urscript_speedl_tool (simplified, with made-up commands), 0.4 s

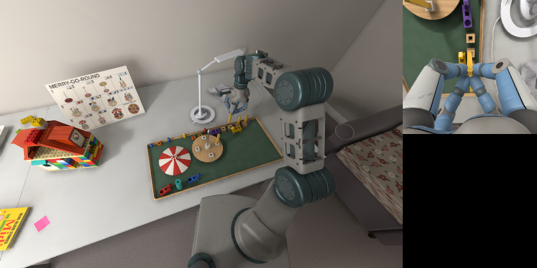R 174 604 578, -1 100 0, 48 0 88, 8, tips 0 -16 157, 17 0 157, 0 10 154, -10 0 154. Base. Head 8 55. Camera 1526, 0 82 57, 100 0 0

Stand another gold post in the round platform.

speedl(in_tool([0.131, -0.208, -0.018, -0.02, 0.01, -0.05]), a=5)
rq_move(255)
set_thumb([0.000, 0.000, 0.000])
set_index([0.000, 0.000, 0.000])
set_middle([0.000, 0.000, 0.000])
set_ring([0.000, 0.000, 0.000])
set_base([0.000, 0.000, 0.000])
set_head([0.00, 0.00])
